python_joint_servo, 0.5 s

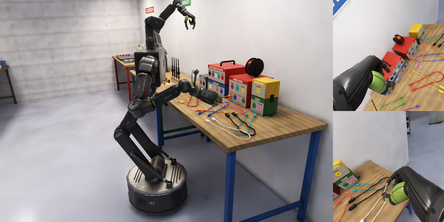R joints -12 50 25 121 62 -56 62, 461 -358 1019, 43 67 -61, 84 -55 -1, 19, tips 15 23 124, 15 71 125, 6 43 74, -10 40 66, -22 39 59. L joints 26 130 18 89 129 -94 11, 284 405 1404, 0 0 -100, -100 0 0, 19, tips 15 -23 124, 15 -70 126, 6 -44 74, -10 -40 66, -21 -39 60. Torso joints 449. Base. Camera 376 -1721 1457, -14 93 -34, 99 13 -5
right.servo_j([-0.205, 0.871, 0.440, 2.114, 1.075, -0.977, 1.087])
right.gripper.move(0.019)
right.move_thumb(0.015, 0.023, 0.124)
right.move_index(0.015, 0.071, 0.125)
right.move_middle(0.006, 0.043, 0.074)
right.move_ring(-0.010, 0.040, 0.066)
right.move_little(-0.022, 0.039, 0.059)
left.servo_j([0.462, 2.261, 0.307, 1.558, 2.248, -1.633, 0.185])
left.gripper.move(0.019)
left.move_thumb(0.015, -0.023, 0.124)
left.move_index(0.015, -0.070, 0.126)
left.move_middle(0.006, -0.044, 0.074)
left.move_ring(-0.010, -0.040, 0.066)
left.move_little(-0.021, -0.039, 0.060)
torso.move(0.449)
base.move(0.000, 0.000, 0.000)

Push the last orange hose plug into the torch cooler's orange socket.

right.servo_j([-0.203, 0.871, 0.437, 2.122, 1.067, -0.981, 1.096])
right.move_middle(0.007, 0.043, 0.074)
right.move_ring(-0.010, 0.040, 0.065)
right.move_little(-0.021, 0.039, 0.059)
left.servo_j([0.466, 2.255, 0.303, 1.556, 2.243, -1.635, 0.181])
left.move_middle(0.006, -0.044, 0.075)
base.move(0.011, -0.101, -0.194)
